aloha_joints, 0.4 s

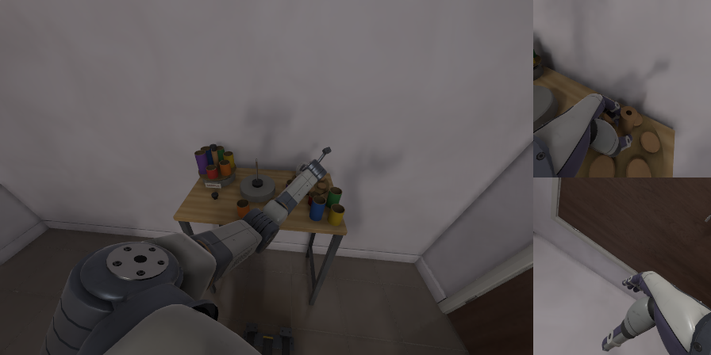R joints 28 36 -13 143 -7 -76 130, 536 -244 412, 88 47 11, 46 -88 5, 96, tips 15 -12 123, 21 106 124, 4 106 125, -13 107 122, -28 104 102. L joints 50 10 -9 51 -23 -59 103, 817 360 65, 67 -12 -74, -17 -99 0, 19, tips 15 -29 124, 24 -63 125, 6 -64 125, -10 -40 63, -21 -39 57. Torso joints 702. Head 41 37. Camera 116 57 587, 61 52 -60, 65 -76 0
[0.875, 0.175, -0.161, 0.886, -0.396, -1.029, 1.803, 0.20, 0.015, -0.029, 0.124, 0.024, -0.063, 0.125, 0.006, -0.064, 0.125, -0.010, -0.040, 0.063, -0.021, -0.039, 0.057, 0.490, 0.633, -0.219, 2.492, -0.122, -1.323, 2.277, 1.00, 0.015, -0.012, 0.123, 0.021, 0.106, 0.124, 0.004, 0.106, 0.125, -0.013, 0.107, 0.122, -0.028, 0.104, 0.102, 0.702, 0.708, 0.645]

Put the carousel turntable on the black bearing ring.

[0.904, 0.193, -0.178, 0.963, -0.347, -1.121, 1.756, 0.05, 0.017, -0.048, 0.118, 0.022, -0.053, 0.122, 0.005, -0.053, 0.121, -0.010, -0.040, 0.059, -0.020, -0.040, 0.054, 0.484, 0.633, -0.218, 2.494, -0.125, -1.320, 2.279, 1.00, 0.015, -0.012, 0.123, 0.021, 0.106, 0.124, 0.004, 0.106, 0.125, -0.013, 0.107, 0.122, -0.028, 0.104, 0.102, 0.703, 0.708, 0.645]
